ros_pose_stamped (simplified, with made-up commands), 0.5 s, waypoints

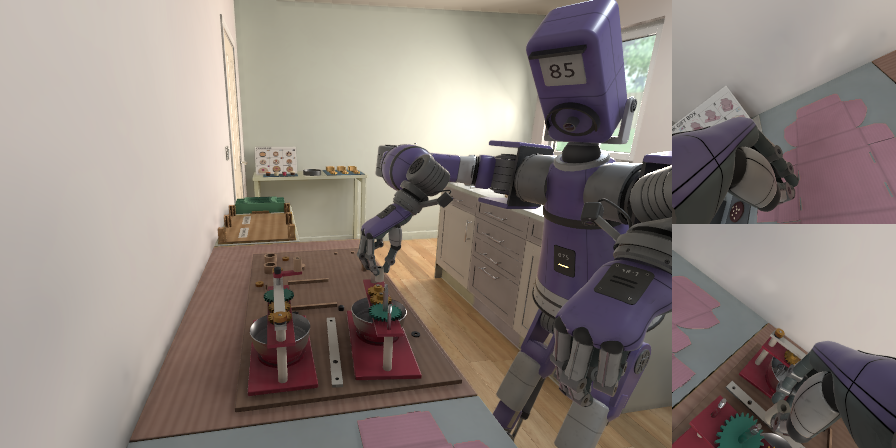R 491 -111 234, 1 1 -100, 98 -19 1, 9, tips 14 35 124, 23 58 126, 6 59 125, -10 43 56. L 521 331 274, 0 0 -100, -100 -8 0, 0, tips 14 -41 124, 24 -50 125, 6 -50 125, -10 -41 61. Base. Camera 885 516 542, -40 -87 -28, -91 42 0
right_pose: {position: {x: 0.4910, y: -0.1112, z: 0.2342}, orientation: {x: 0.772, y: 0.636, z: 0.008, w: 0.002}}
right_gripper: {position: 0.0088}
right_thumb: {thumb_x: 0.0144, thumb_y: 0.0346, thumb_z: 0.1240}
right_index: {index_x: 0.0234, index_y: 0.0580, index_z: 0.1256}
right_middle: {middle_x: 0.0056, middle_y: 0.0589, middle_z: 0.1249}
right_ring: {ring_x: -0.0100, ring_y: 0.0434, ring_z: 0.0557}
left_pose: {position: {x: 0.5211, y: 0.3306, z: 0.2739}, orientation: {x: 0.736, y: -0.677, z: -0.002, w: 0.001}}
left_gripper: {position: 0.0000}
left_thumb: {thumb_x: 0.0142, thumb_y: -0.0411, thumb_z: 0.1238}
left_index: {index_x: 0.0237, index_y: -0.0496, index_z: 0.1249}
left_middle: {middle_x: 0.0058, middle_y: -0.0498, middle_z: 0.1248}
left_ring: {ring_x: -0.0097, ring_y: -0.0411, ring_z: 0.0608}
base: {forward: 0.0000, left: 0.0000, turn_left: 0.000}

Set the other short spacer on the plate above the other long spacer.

right_pose: {position: {x: 0.5019, y: -0.0488, z: 0.2138}, orientation: {x: 0.706, y: 0.708, z: 0.011, w: 0.002}}
right_gripper: {position: 0.0000}
right_thumb: {thumb_x: 0.0173, thumb_y: 0.0517, thumb_z: 0.1180}
right_index: {index_x: 0.0212, index_y: 0.0469, index_z: 0.1216}
right_middle: {middle_x: 0.0056, middle_y: 0.0511, middle_z: 0.1216}
right_ring: {ring_x: -0.0099, ring_y: 0.0426, ring_z: 0.0563}
left_pose: {position: {x: 0.5211, y: 0.3307, z: 0.2737}, orientation: {x: 0.736, y: -0.677, z: -0.002, w: 0.002}}
left_thumb: {thumb_x: 0.0146, thumb_y: -0.0445, thumb_z: 0.1228}
left_index: {index_x: 0.0232, index_y: -0.0483, index_z: 0.1244}
left_middle: {middle_x: 0.0064, middle_y: -0.0482, middle_z: 0.1240}
left_ring: {ring_x: -0.0097, ring_y: -0.0412, ring_z: 0.0607}
base: {forward: 0.0000, left: -0.0002, turn_left: 0.000}
